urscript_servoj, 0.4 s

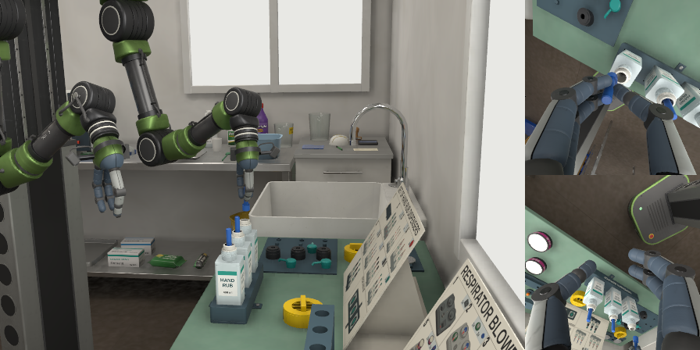R joints -13 -12 140 -23 -94 -151, 391 -195 283, 0 0 -100, -91 42 0, 41, tips 0 -30 145, 12 29 147, -12 28 146. L joints -7 11 109 16 -100 144, 510 163 244, -17 20 -96, 64 -72 -26, 0, tips 0 9 145, 12 -9 147, -12 -8 147. Torso joints 759. Base. Camera 1266 -1051 592, -49 85 -20, 87 50 -2
servoj([-0.2223, -0.2142, 2.4448, -0.4042, -1.6362, -2.6352]) # right
rq_move(171) # right
set_thumb([0.000, -0.030, 0.145]) # right
set_index([0.012, 0.029, 0.147]) # right
set_middle([-0.012, 0.028, 0.146]) # right
servoj([-0.1217, 0.1903, 1.9045, 0.2822, -1.7498, 2.5103]) # left
rq_move(255) # left
set_thumb([0.000, 0.009, 0.145]) # left
set_index([0.012, -0.009, 0.147]) # left
set_middle([-0.012, -0.008, 0.147]) # left
set_torso([0.759])
set_base([0.000, 0.000, 0.0000])

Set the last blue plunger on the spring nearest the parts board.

set_middle([-0.012, 0.029, 0.146]) # right
servoj([-0.1904, 0.1794, 1.9044, 0.2565, -1.7316, 2.5699]) # left
set_thumb([0.000, 0.004, 0.144]) # left
set_index([0.012, -0.005, 0.145]) # left
set_middle([-0.012, -0.005, 0.146]) # left
set_base([0.000, 0.000, 0.0001])
